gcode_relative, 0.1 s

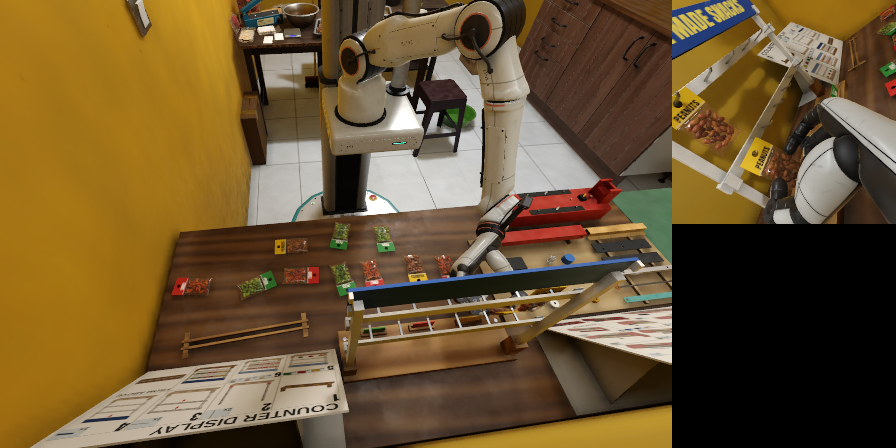R 750 182 115, 98 10 -19, 9 -99 -6, 24, tips 23 34 155, 24 95 156, 9 64 89, -14 60 80, -31 59 73. Base. Camera 940 -200 743, -60 9 -79, 13 99 1

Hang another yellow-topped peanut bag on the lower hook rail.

G91 G1 X2.5 Y0.3 Z-0.3 A0.0 B0.0 C0.0 S9.3
